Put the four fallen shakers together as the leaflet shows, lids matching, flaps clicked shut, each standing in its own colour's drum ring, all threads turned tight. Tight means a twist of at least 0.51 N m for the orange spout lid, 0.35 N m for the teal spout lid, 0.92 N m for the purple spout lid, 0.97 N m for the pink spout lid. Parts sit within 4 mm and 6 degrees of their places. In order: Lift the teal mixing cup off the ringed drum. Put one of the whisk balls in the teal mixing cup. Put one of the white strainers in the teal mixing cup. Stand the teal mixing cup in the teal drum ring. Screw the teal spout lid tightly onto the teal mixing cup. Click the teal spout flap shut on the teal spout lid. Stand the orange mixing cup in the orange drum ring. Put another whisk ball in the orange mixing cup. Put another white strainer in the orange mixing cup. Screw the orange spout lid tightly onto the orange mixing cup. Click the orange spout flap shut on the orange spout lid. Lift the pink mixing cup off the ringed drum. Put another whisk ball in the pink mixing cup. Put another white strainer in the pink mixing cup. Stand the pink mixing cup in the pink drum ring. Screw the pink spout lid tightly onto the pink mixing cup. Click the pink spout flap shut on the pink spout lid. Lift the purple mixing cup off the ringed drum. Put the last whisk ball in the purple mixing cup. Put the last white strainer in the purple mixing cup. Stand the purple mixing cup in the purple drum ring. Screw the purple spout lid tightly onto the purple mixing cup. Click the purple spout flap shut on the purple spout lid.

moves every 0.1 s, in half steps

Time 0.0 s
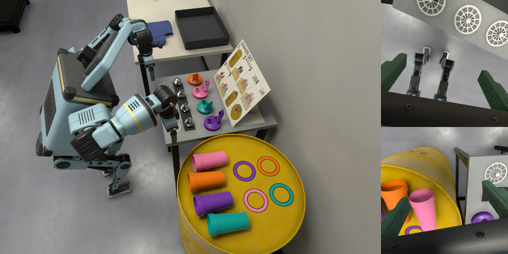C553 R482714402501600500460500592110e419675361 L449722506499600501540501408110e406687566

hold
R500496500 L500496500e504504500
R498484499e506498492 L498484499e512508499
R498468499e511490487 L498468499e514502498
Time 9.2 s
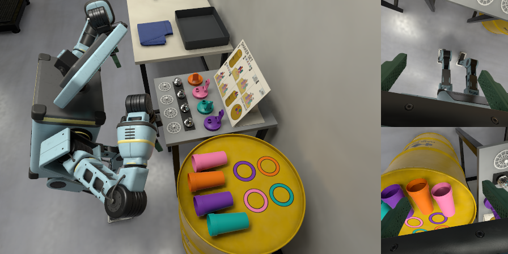C553 R473703384519598505475500597110e457678313 L417687489512599504527501404110e386663555

B498464487
B498466487
B498468488
B498470489
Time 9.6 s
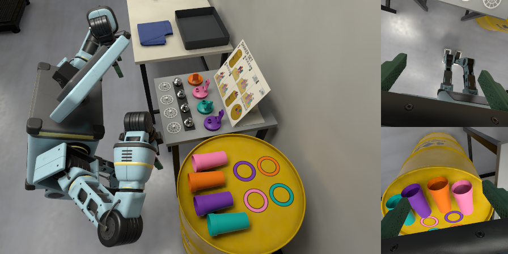C553 R474703368519598504479500598110e456678295 L422687475512599504524501403110e395663540

B498473491
B498477492
B499480493
B499483494
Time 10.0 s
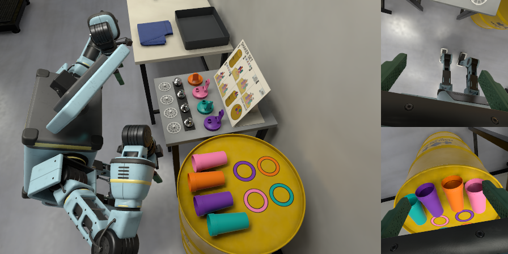C553 R475703354519598504481500598110e455678282 L426687463512599503521501402110e400663528

B499487495
B499491496
B500495498
hold
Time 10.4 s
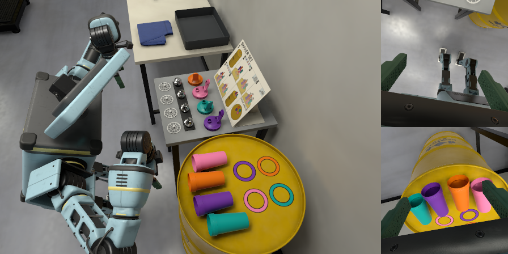C553 R475703349519598504482500598110e455678277 L427687458512599503520501402110e402663524

hold
hold
hold
hold
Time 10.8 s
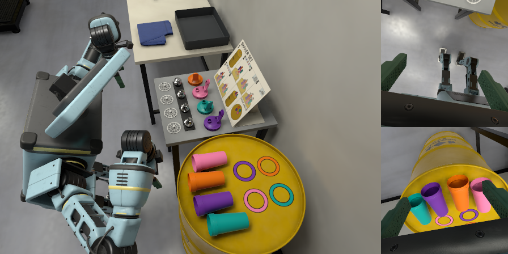C553 R476703349519598504482500598110e455678277 L427687458512599503520501402110e402663524

hold
hold
hold
B508502500
B522505501
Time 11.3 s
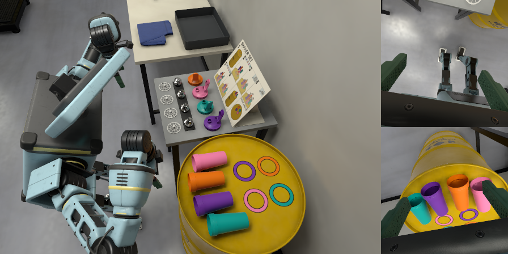C553 R476702350520598504482500598110e456678277 L428686458513599503520501402110e403663524

B537508501
B548510501
B552510501
B547510502
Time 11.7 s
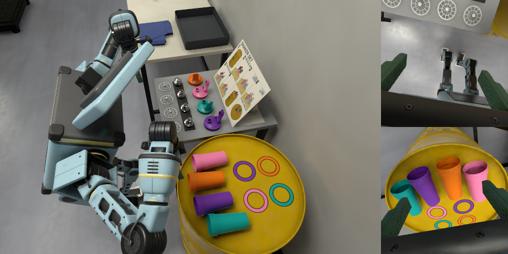C553 R495703358519598504482500598110e474678285 L446687467512599503520500402110e420663532

B536508501
B521504501
hold
hold
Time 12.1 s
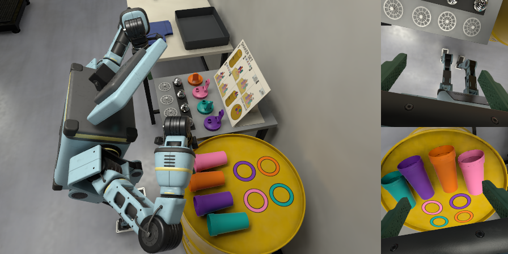C553 R505703363519598504482500598110e484678290 L456687471512599503521500402110e430663537

hold
hold
hold
hold
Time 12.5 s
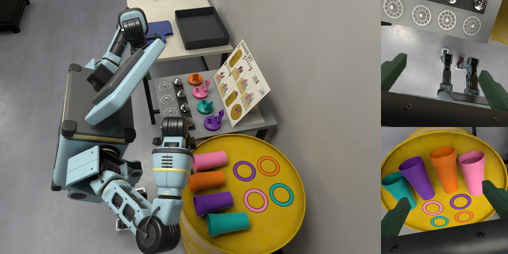C553 R504703363519598504482500598110e484678290 L455687471512599503521501402110e429663537

hold
hold
hold
hold
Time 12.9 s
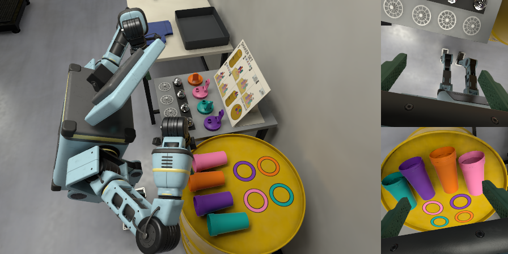C553 R504703363519598504482500598110e484678290 L455687471512599503521501402110e429663537

R515514483500500500475 L521524493499502502462
R529528463 L544548484499504502500
R547544445499502502500 L565570476500508504500
R556552436 L576582473499510506500e556534485
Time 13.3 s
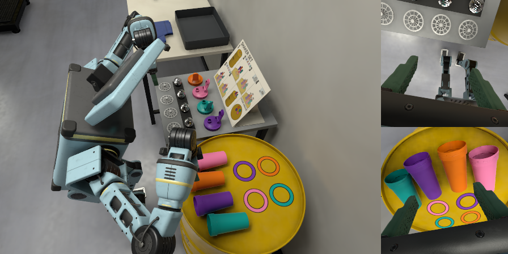C553 R511710354518598503482500598085e480684285 L465698467509600502516501401073e436667535

R559556431499502502500 L579590472499508506500e558538482
R559556431499500502500 L578592474500508504500e556540481
R559560431499500502500 L576592473498510504500
R558560433499502502500 L578592474498510504500
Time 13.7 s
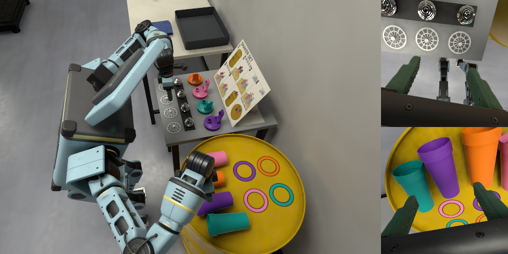C553 R524722339516599503483500599085e473692278 L482718461505600501510501400072e449676531

R557562434499502502500 L576596473498508504500
R556564436499502502500 L573596474498508504500
R555568438e492510494 L570598476500510504500e545548468
R552568443500502500500e494512495 L564600478500508504500e538546468
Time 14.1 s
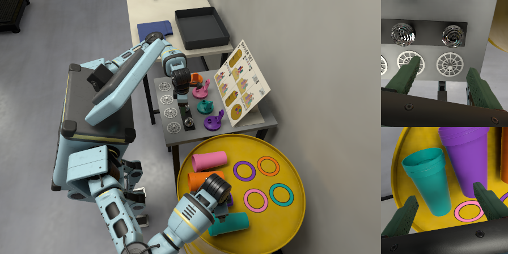C553 R536737325514599502484500599085e470696275 L497740456500600501503501400072e460687524

R541562458 L548590484499506502500e527542477
R528554476 L531574491
R513528491 L515542496
R503508499
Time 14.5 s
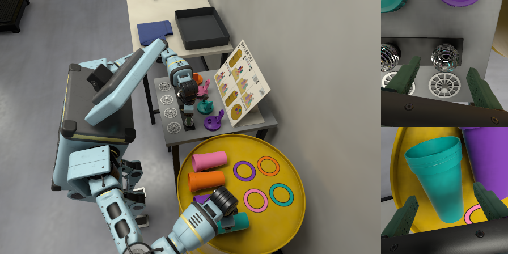C553 R541746320515599502484500599085e470699275 L503753453499600500501500400072e464695520

hold
hold
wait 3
R499498502
hold
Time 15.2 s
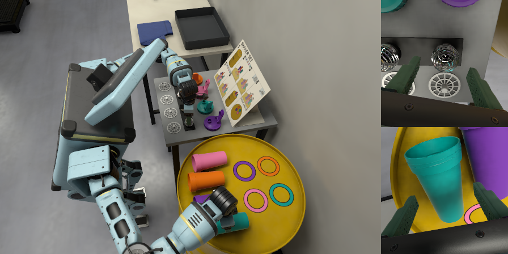C553 R541746320515599502485500599085e470699275 L502752454500600500501500400072e464695520

hold
hold
R494510495 L501510498
R487524489 L501520498
R493534492 L501526498
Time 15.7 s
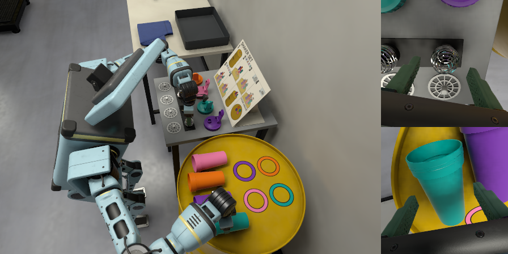C553 R540748319515599502485500599085e468699274 L503754453500600500501500400072e464696519

R501536498 L499526497
R505538503 L500526500
R505540503 L500526500
R506538501 L500524500
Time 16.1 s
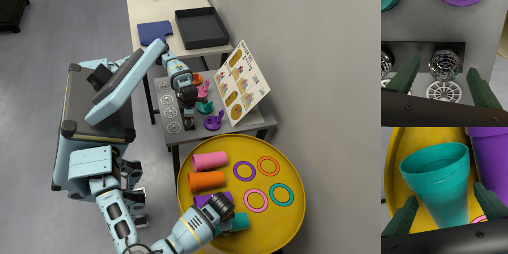C553 R540756319515599502485500599085e468701274 L503760453500600500501500400072e465699519

R504534500500500500460 L500522500500500500460
R502522501500500500460 L500514500500500500460
R500508500500500500460 L500506500500500500460
R500502500500500500490 L500500500500500500460
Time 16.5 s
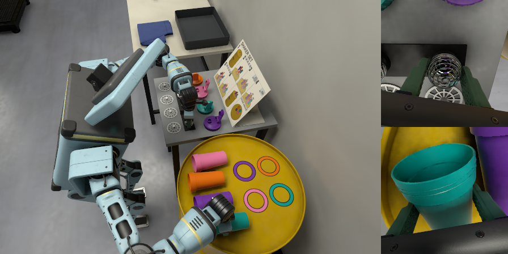C553 R541761319515599502484500599074e469702275 L503763453500600500501500400049e465701519

R500498500500500500490 L500498500500500500490
R496474498500500500490 L500488500500500500490
R492440498 L500474500500500500490
R487404498501502503500 L500456500499500497500
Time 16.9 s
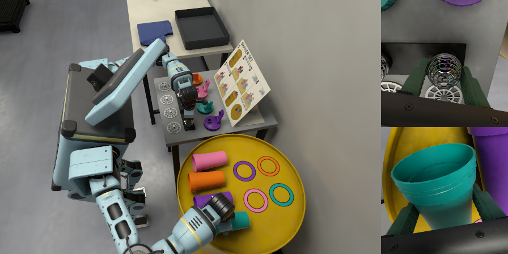C553 R540755319515599502485500599074e468701274 L503760453500600500501500400048e465699519

R484384505504506506500 L501444498499502493500
R481396544507512512500e529472519 L500438496501506485500
R479422588509518518500e552470535 L501434494502510474500
R478450616510520521500e562478546 L502432492500510469500
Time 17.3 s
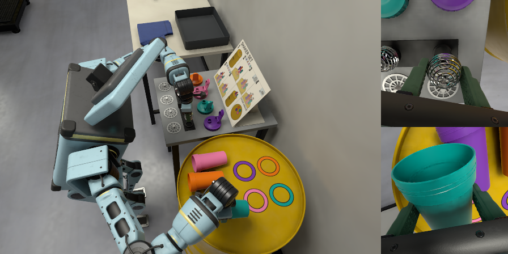C553 R536733328507600506493494600074e473695278 L503747452512599500497500400048e463692521

R476468631512520521500e567482555 L499434488497510470500
R476476635514520520500e566484561 L497432483497512470500
R478480636514520520500e560486563 L494434479498512468500
R478482636515520519500e557492566 L492436476496510467500
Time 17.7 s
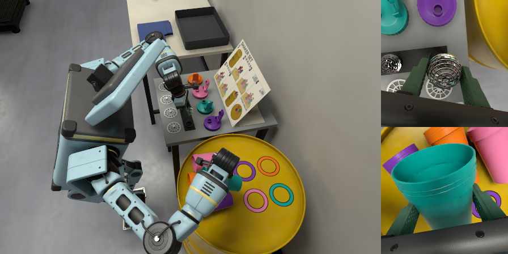C553 R531728357493599515510485598074e488692290 L502733449535594496489500401048e460685524

R479482639516522517500e551490568 L489436472495512469500
R477486638515522519500e548494570 L485440471495512469500
R478486636518520518500e544496573 L485438466494510468500e491470500
R479488637518520518500e540500573 L487442463493512470500e494470495
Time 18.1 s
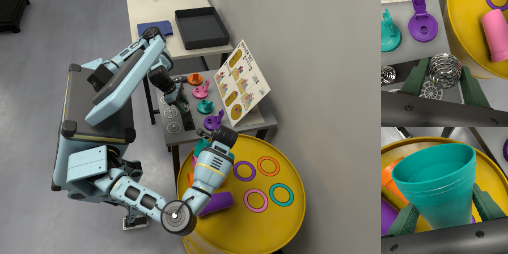C553 R527724387483594528528477593074e498690306 L500719442556582489481500402048e457679524

R479488637519520516500e534500575 L493442459493512470500
R480496640517520515500e531506578 L507460459492510471500
R480502635518522513500e527514576 L521480461494510472500
R485514613516520512500e519518561 L527498473495508478500
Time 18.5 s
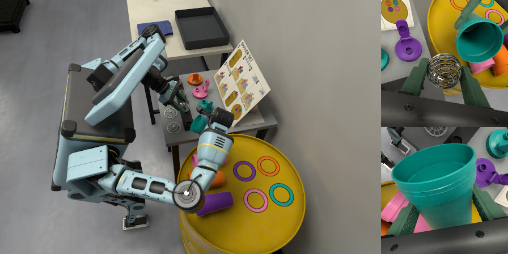C553 R522723417478588543545470584074e506691323 L501710434571568480473500404048e459676521

R490524584515514510500e512520544 L525508486495506484500
R496516545511508505500e506514521 L514506494
R500510513
L500502500
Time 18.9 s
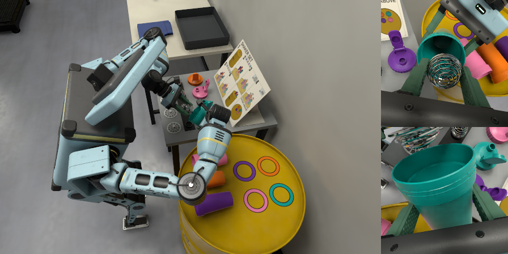C553 R521727428476583550552467579074e507695329 L504712432575562476470500405048e460679521

hold
hold
R500500500 L500500500
L507506499
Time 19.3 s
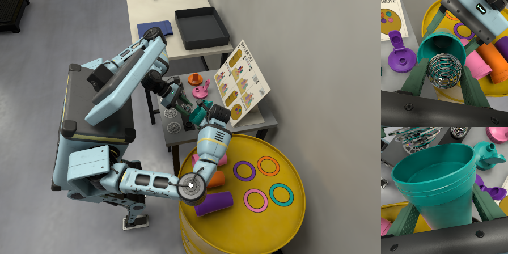C553 R521727428477583550552467579074e507694329 L504712432575562476470500405048e460679521

L521518497
L531526495
L533526496501500498500
L529522494
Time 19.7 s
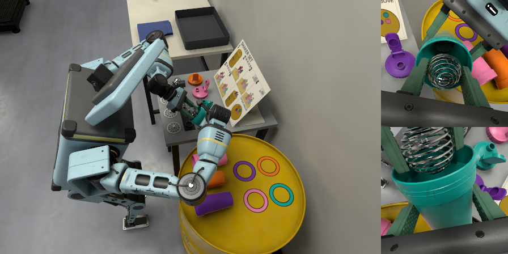C553 R521727428477583550552467579074e507694329 L511717431575562477470500405048e462683520

L525520494
L518514495500500500510
L508508497500500500507
hold
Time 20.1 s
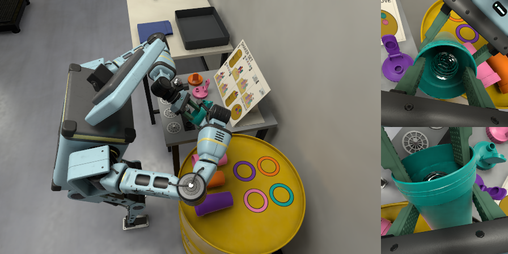C553 R521727428477583550552467579074e507694329 L514719430575562477470500405055e463685519

hold
hold
hold
L489492504
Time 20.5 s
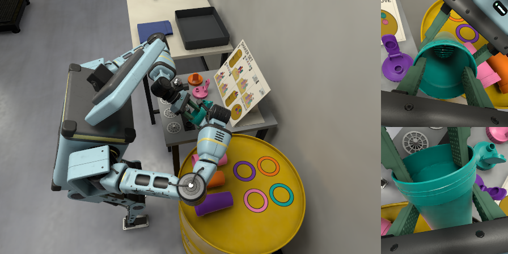C553 R521727428477583550552467579074e507694329 L514719430575562477470500405055e463685519

L473478509
L453482519500498504487
L434504530503496513500
R497502501503504504500 L430540539507492530500
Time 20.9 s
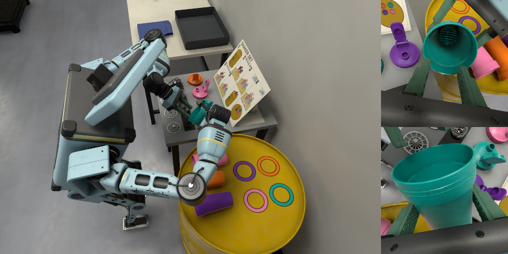C553 R521727428477583551552467579074e507694329 L502718435571567479472500404042e460683522

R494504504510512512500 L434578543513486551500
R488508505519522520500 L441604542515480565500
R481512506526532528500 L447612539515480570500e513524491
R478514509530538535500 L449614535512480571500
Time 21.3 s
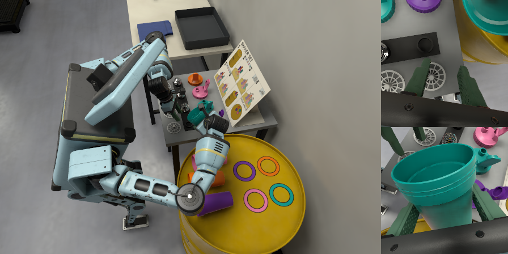C553 R518728429475573564568466565074e506701322 L491737443540591493484500401042e460686523

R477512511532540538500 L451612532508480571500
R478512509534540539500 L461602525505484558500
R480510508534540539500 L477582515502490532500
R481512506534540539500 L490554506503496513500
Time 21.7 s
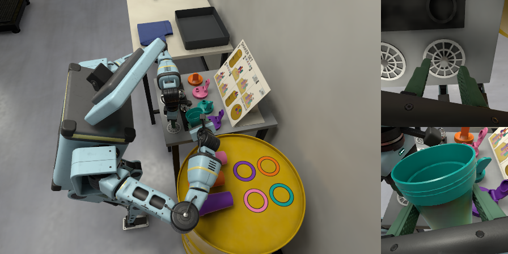C553 R513731432482543588594480529074e500712311 L483760449501600500496500400042e462698522

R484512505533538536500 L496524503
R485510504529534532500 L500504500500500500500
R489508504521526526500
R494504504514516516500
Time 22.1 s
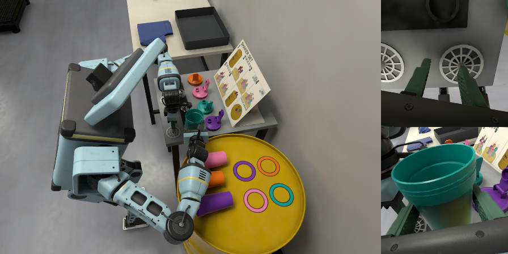C553 R510734433496523597600498505074e495719304 L482762449500600500496500400042e462700522

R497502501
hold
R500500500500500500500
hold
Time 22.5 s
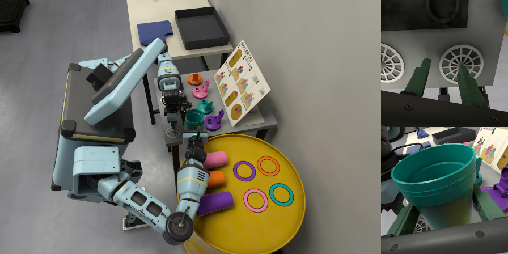C553 R510734433497521598600499503074e495720303 L482762449500600500496500400042e462700522

hold
L496502480
L494504462
L495510460
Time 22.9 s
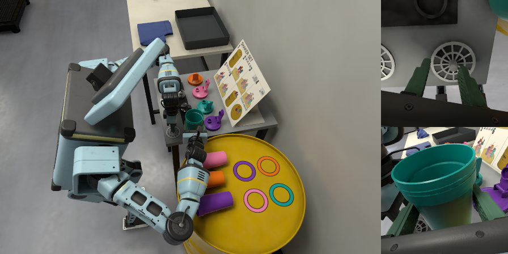C553 R510734433497521598600499503074e495720304 L482762444500600500496500400042e465700519

L496518471e519504476
L498526486
L500526496500500500460
L500518500500500500460
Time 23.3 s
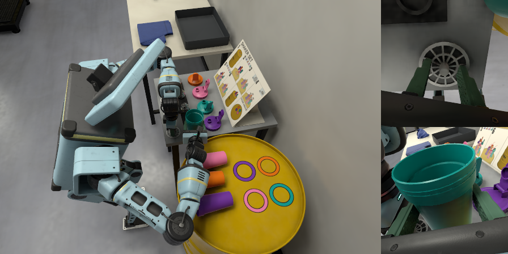C553 R510734433497521598600499503074e495720304 L481767441500600500496500400032e468702515

L500506500500500500460
L500500500
hold
hold
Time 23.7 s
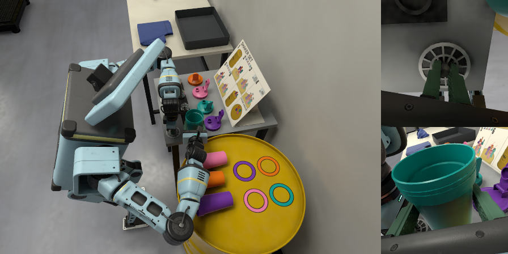C553 R510734433497521598600499503074e495720303 L481768441500600500496500400012e468703515

L500494500
L500464500
L500426500498500499500
L504394500500500496500
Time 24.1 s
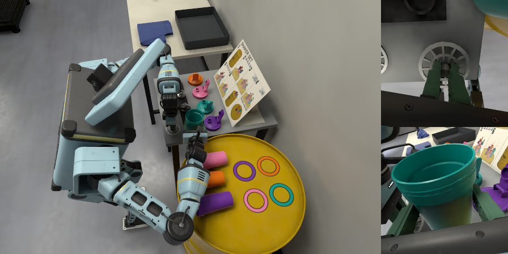C553 R510734433497521598600499503074e495720304 L482757441501600500496500400012e467698516

L508376497500500491500e494428499
L517370493501500489500e494420495
L525372490501500489500e494424486
L540376486499500488500e494430479
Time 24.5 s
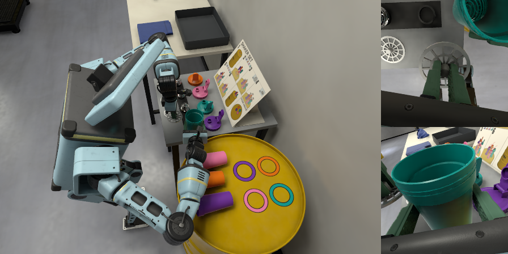C553 R510734433497521598600499503074e495720303 L486729439509600500496500400012e466682514

L556384481499500488500
L580404473499500488500
L599432466500500487500
L596470469501500489500
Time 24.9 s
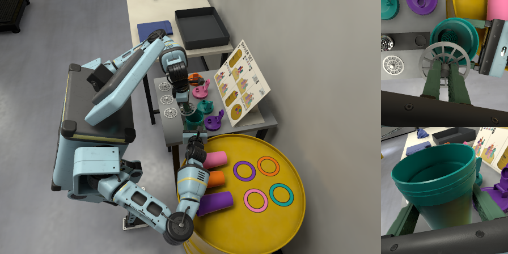C553 R510734433497521598600499503074e495720304 L504710433517598499496500400012e468672505

L577498475500500491500
L545508486499500493500
L515506496
hold
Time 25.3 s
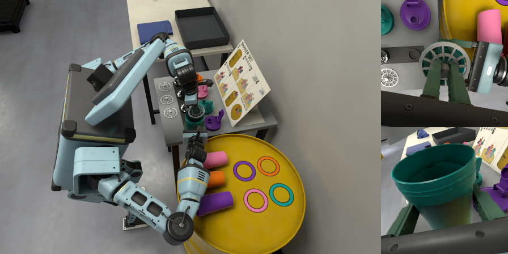C553 R510734433497521598600499503074e495720303 L512711431521598499496500400012e471673500

hold
hold
hold
L496520500503500499500
L490538502504500500500
